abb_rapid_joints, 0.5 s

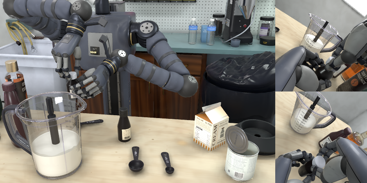R joints 119 7 -98 89 -96 91 -85, 536 37 179, -2 -1 -100, 96 -28 -2, 20, tips 24 31 123, 23 68 125, 5 64 123, -10 43 55, -22 42 51. L joints 47 40 -50 132 14 -67 128, 540 43 134, 45 -82 -35, -88 -48 0, 27, tips 17 -19 125, 22 -62 126, 4 -61 124, -12 -59 121, -28 -57 110. Torso joints 643. Camera 1344 435 498, -89 -19 -41, -20 98 -2
T_ROB_R: MoveAbsJ [119.4,7.4,-98.0,89.1,-96.5,91.3,-84.8], vmax, fine, tool0;
T_ROB_R: g_MoveTo 20.3;
T_ROB_R: Set_thumb [24.3,30.7,123.0];
T_ROB_R: Set_index [23.3,68.2,124.9];
T_ROB_R: Set_middle [5.0,63.8,123.4];
T_ROB_R: Set_ring [-10.1,43.4,55.5];
T_ROB_R: Set_little [-22.0,42.1,50.6];
T_ROB_L: MoveAbsJ [47.1,39.5,-49.6,131.8,14.2,-67.3,128.0], vmax, fine, tool0;
T_ROB_L: g_MoveTo 27.3;
T_ROB_L: Set_thumb [17.4,-19.0,124.9];
T_ROB_L: Set_index [22.4,-61.9,125.5];
T_ROB_L: Set_middle [4.1,-60.8,124.0];
T_ROB_L: Set_ring [-12.0,-59.4,120.5];
T_ROB_L: Set_little [-28.0,-57.5,109.5];
Set_torso [642.6];

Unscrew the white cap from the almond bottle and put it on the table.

T_ROB_R: MoveAbsJ [118.8,9.5,-97.2,91.0,-97.7,88.1,-90.2], vmax, fine, tool0;
T_ROB_R: g_MoveTo 5.8;
T_ROB_R: Set_thumb [10.6,67.8,104.0];
T_ROB_R: Set_index [21.4,48.3,118.3];
T_ROB_R: Set_middle [5.7,50.8,117.1];
T_ROB_R: Set_ring [-10.3,43.7,55.3];
T_ROB_R: Set_little [-21.4,41.7,50.9];
T_ROB_L: MoveAbsJ [46.9,40.3,-49.4,131.9,15.1,-65.7,127.5], vmax, fine, tool0;
T_ROB_L: g_MoveTo 12.8;
T_ROB_L: Set_thumb [12.4,-66.0,104.9];
T_ROB_L: Set_index [19.6,-36.8,114.6];
T_ROB_L: Set_middle [5.1,-49.8,121.0];
T_ROB_L: Set_ring [-11.6,-57.1,119.4];
T_ROB_L: Set_little [-27.9,-58.0,109.5];
